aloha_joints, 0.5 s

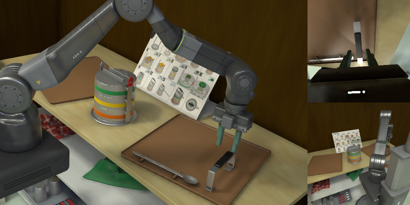R joints 40 55 56 0 68 -51, 509 -464 895, 0 0 -100, 20 -98 0, 40. Torso joints 434. Base. Camera -431 -1011 1552, 65 60 -46, 71 -69 10
[0.700, 0.966, 0.986, -0.002, 1.188, -0.896, 0.37, 0.434, 0.000, 0.000, 0.000]

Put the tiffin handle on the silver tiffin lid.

[0.700, 1.037, 1.011, -0.002, 1.093, -0.895, 0.37, 0.434, 0.000, 0.000, 0.000]
